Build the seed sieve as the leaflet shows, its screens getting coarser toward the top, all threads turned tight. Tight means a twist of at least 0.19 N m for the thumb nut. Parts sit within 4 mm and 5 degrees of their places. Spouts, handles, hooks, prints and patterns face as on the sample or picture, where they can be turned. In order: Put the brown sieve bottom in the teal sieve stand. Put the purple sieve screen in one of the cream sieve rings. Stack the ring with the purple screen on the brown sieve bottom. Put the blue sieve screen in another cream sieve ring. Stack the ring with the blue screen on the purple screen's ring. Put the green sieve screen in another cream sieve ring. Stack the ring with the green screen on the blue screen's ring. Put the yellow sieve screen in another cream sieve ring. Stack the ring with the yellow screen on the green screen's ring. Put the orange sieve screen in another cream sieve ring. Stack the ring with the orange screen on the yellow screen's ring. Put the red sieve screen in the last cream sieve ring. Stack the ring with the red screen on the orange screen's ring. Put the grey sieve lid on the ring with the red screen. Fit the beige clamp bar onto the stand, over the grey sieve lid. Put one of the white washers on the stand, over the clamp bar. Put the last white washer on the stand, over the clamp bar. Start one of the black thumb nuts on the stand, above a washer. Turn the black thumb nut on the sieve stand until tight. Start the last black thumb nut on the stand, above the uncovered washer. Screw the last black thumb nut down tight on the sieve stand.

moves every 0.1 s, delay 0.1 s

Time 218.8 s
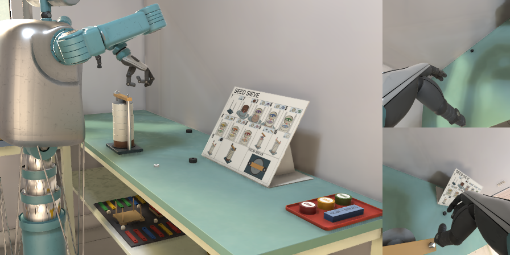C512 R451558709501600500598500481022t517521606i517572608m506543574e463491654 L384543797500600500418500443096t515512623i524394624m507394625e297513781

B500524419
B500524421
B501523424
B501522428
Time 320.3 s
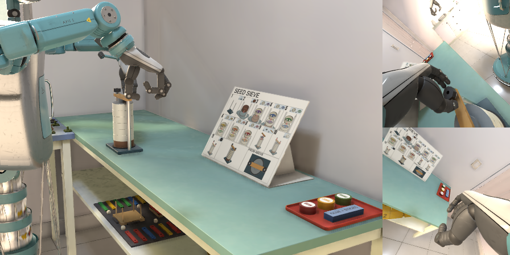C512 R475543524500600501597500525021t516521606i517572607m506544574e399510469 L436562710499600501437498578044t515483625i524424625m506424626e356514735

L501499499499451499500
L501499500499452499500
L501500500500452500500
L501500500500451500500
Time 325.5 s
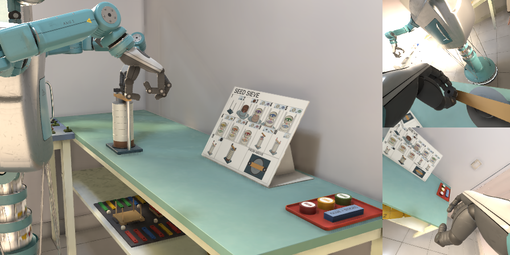C512 R475543524500600501597500525021t516521606i517572607m506544574e400511469 L436562711501600500520500598027t514475624i524432626m506433626e375513731

L499501500500458500500t501504500i500496500m500496500e461499508
L500500499500448500500t501509499i500491499m500491499
L501499499500444500500t501507500m500493500
L501500498499444500500t500504500i499495500m500495500
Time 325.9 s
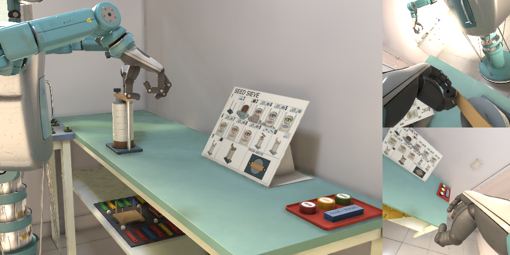C512 R475543524500600500597500525021t516521606i517572607m506544574e399510469 L436562711500600502458498591039t515480624i524426626m506426625e356514735

L502499499499446499500i499499500m500499500
L501499499500450499500
L501499499500452499500
L501500500499453499500
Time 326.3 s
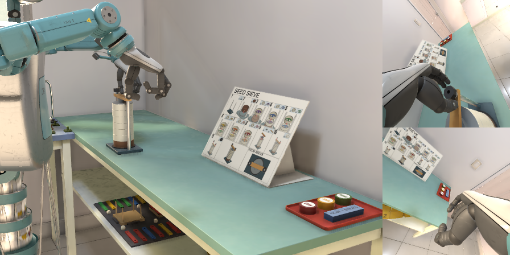C512 R475543524500600500597500524021t516521606i517572607m506544574e399510469 L436562710499600502407498537044t515483624i523424625m506424625e344514734

L501500500499452499500
L501500501500451500500
L502499501500449500500
L502499501500447500500e540493501
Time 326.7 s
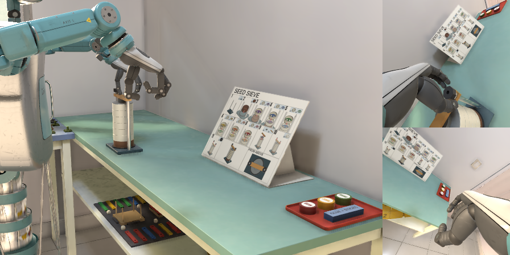C512 R475543524500600500597500524021t516521606i517572607m506544574e399510469 L436562710499600500402499478044t515483624i523424625m506424625e346514734

L501500501500445500500
L501499502501444500500
L500500501501448500500
L500500500501468500500
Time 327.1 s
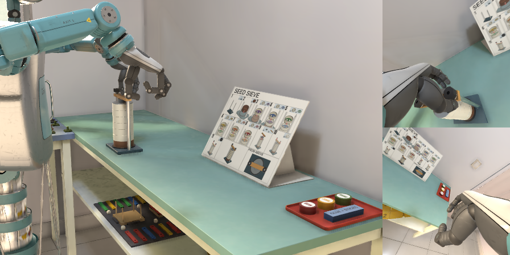C512 R475543524500600500597500524021t516521606i517572607m506544574e399510469 L437562711500600499454499411044t515483624i523424625m506424625e369512733

hold
L499500500500498501500
hold
Lt500499500m500501500
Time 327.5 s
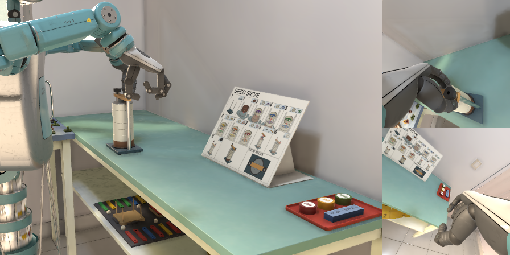C512 R475543524500600500597500525021t516521606i517572607m506544574e399510469 L437561711500600500472500404044t515483624i523424625m506424625e372512732

L499500500t500495500i500505500m500505500
L497499500
L496500500t500495500i500505500m500505500
Lt500496500i500505500m500505500
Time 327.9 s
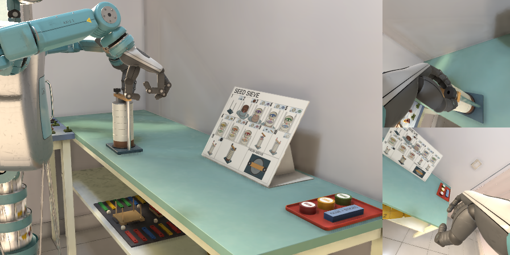C512 R475543524500600500597500525021t516521606i517572607m506544574e399510469 L436561711499600500472500404036t515479624i523428625m506428625e372512732

Lt500496500i500505500m500505500
Lt500496500i500505500m500505500
Lt500496500i500501500m500505500
Lt500495500m500503500
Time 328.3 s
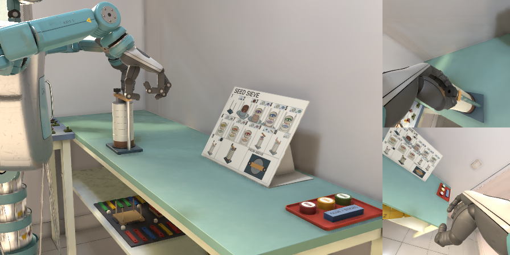C512 R475543524500600500597500524021t516521606i517572607m506544574e399510469 L436561711499600500472500404027t515475624i524432626m506433626e372512732

Lt500497499i500503499m500502499
Lt501492498i500506499m500504498
L500501500500504500500t501488496i499509498m500506497
L500500499500509499500t501488497i499508498
L500500499499522500500t501487497i499508498m500507498
